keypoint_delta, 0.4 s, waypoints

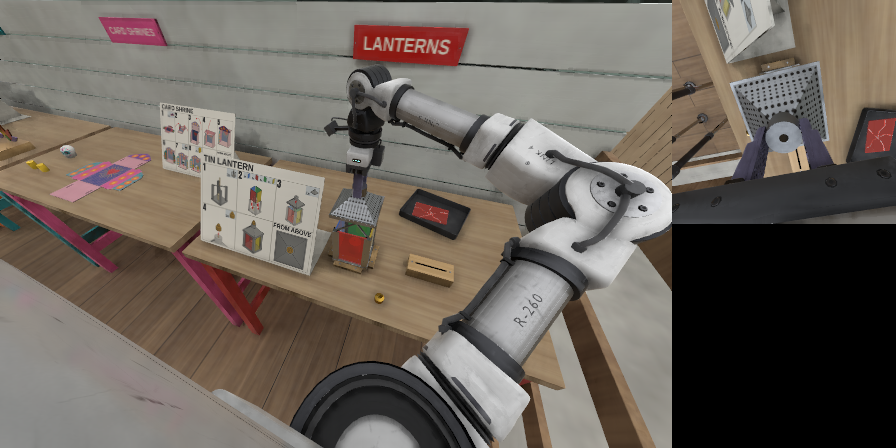R 61 340 466, 0 100 0, 33 0 94, 37. Base. Camera 1406, 0 71 70, 100 0 0

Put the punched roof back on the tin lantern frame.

R500539499503500510497500491 B500500500
